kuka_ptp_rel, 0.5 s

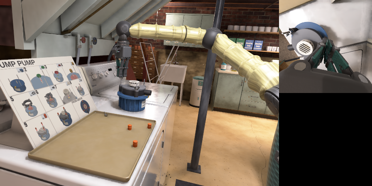R joints 143 60 39 87 114 89 -32, 731 -564 184, 0 0 -100, 74 -67 0, 3. Torso joints 561. Camera 539 472 342, 8 -97 -24, -99 -10 7

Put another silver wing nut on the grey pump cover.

PTP_REL {A1 -0.46, A2 0.25, A3 -0.21, A4 0.47, A5 -0.31, A6 -0.75, A7 0.21}
GRIP(0.4)
